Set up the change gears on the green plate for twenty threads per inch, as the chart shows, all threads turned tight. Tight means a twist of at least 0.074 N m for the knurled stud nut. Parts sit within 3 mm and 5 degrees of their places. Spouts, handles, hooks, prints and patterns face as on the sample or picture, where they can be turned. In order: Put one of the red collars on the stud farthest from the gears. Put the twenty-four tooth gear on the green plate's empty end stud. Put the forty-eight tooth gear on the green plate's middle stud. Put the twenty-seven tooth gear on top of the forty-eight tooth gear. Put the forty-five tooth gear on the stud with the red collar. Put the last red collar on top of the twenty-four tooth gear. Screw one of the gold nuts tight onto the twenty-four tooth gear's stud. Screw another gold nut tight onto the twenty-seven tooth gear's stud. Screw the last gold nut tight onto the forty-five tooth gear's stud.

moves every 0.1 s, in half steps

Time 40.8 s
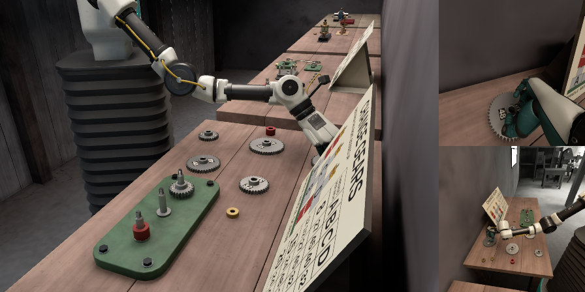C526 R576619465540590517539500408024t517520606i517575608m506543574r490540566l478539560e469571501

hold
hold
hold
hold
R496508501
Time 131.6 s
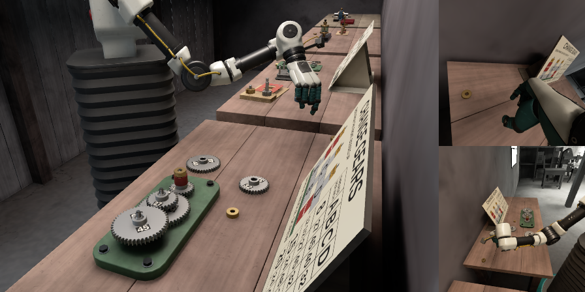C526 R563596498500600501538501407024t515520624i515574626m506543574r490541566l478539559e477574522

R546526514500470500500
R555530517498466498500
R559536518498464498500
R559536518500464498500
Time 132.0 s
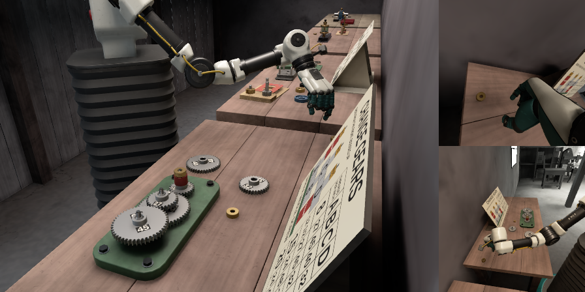C526 R573602501500600500556500417024t515520624i515574626m506543574r490541566l478539559e480572524

R559540518500464498500
R557544518500464498500
R551548517500468500500
R544546515500472500500
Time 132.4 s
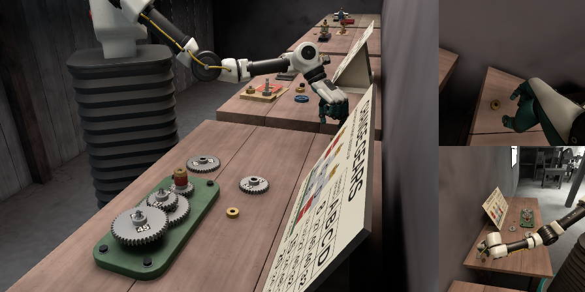C526 R584611504499600500574500433024t515520624i515574626m506543574r490541566l478539559e486567526

R527540510500482498500
R511528506500490498500
R500514502
hold
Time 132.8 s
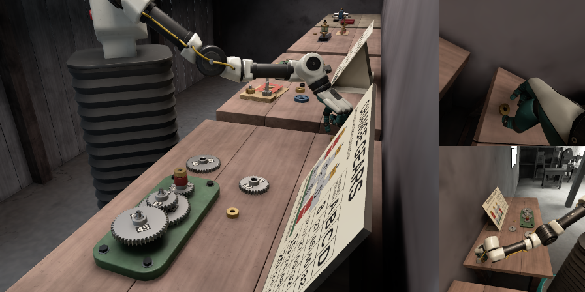C526 R588618505499600500580500440024t515520624i515574626m506543574r490541566l478539559e488564527

R498496500
hold
hold
hold
R496508501
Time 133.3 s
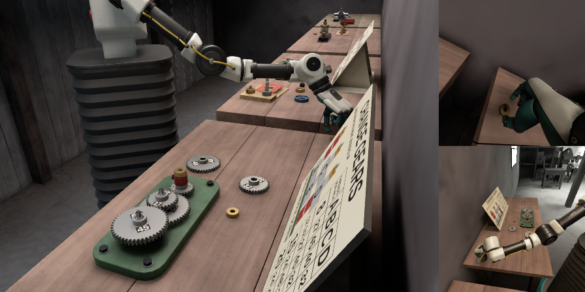C526 R589618505500600500580500440024t515520624i515574626m506543574r490541566l478539559e489564527

R496518501500500498500
R494524501
R497520503
hold
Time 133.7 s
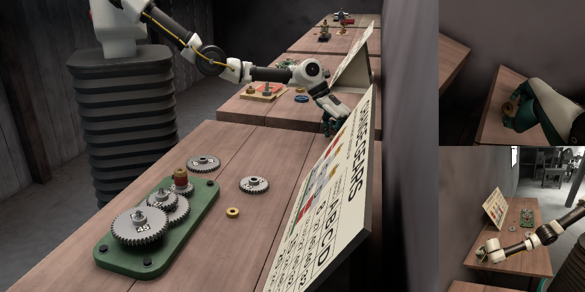C526 R588623505500600500580500440024t515520624i515574626m506543574r490541566l478539559e488564527

R498500502
hold
hold
R496496501
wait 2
Rt500505500i500494500
hold
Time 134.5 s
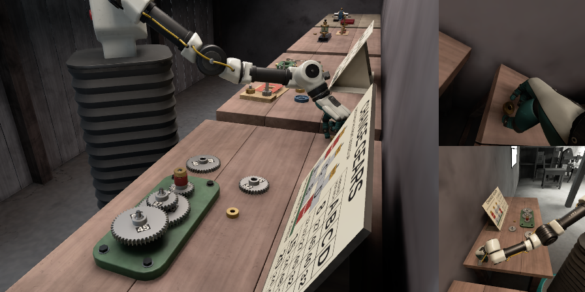C526 R588624505500600500580500440023t515520624i515573626m506543574r490541566l478539559e489564527

Ri500493500
Rt500504500i500493499
Rt500504500i500493499
Rt500504500i501494500
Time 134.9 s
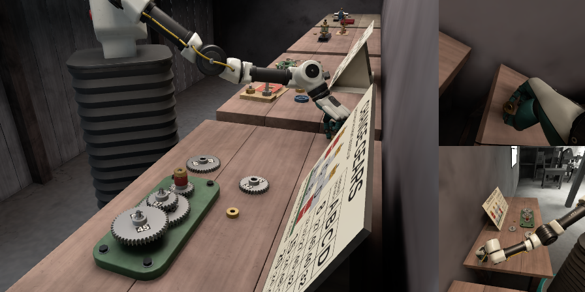C526 R588624505500600500580500440014t515525624i515566625m506543574r490541566l478539559e489564527

Rt500502499i500497499
Rt500507498i501493498m500500499r500500498l501500499
Rt501512497i502488496m500500497r500500497l501500497
Rt501513497
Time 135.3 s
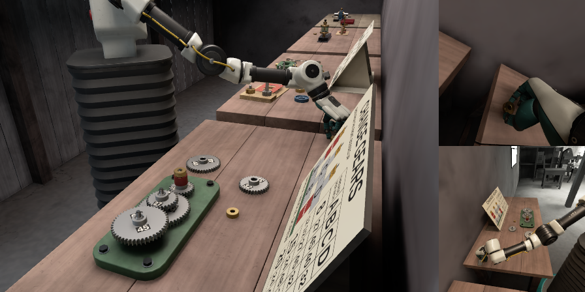C526 R588624505500600500580500440013t515526624i515564625m506544573r490541565l479539559e489564527

Ri502488497m500500497r500500497
Rm500500497r500500497l501500498
R496488501m500500497l501500498
R494476501m500500497r500500497l500500498
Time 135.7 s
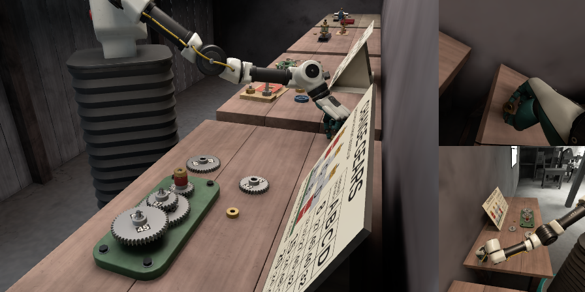C526 R588623505500600500580500440013t515526624i516564625m507544569r490540561l479539555e488564527

R484460503500494500500m500500497l500500498
R469450509500484500500
R452444515500476500500t502513497m500500497r500501497l500501498
R438442518500470500500
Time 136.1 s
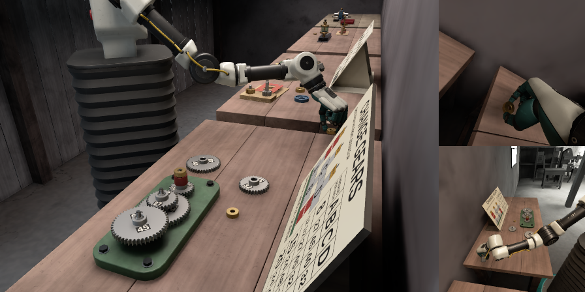C526 R585617506500600500583499445013t515526624i516564625m507544566r490540559l479539553e482571524

R429438522500464500500
R423436523500460500500m500501498r499501499l500501499
R422434525500458500500
R425438523500460502500
